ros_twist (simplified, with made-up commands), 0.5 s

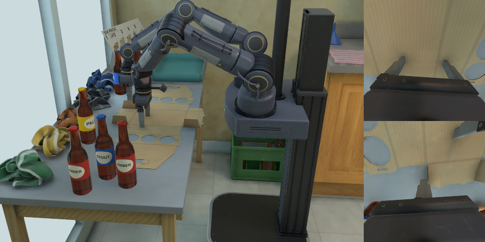R 621 -100 45, 0 9 -100, 3 100 9, 0. L 520 49 14, 0 0 -100, 2 100 0, 100. Base. Camera 177 1523 719, 11 -90 -43, -99 -12 -1

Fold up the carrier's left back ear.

right_twist: {linear: {x: 0.003, y: 0.072, z: -0.048}, angular: {x: 0.13, y: 0.00, z: -0.01}}
right_gripper: {position: 0.000}
left_twist: {linear: {x: 0.000, y: 0.000, z: 0.000}, angular: {x: 0.00, y: 0.00, z: 0.00}}
left_gripper: {position: 0.100}
cmd_vel: {linear: {x: 0.000, y: 0.000}, angular: {z: 0.000}}
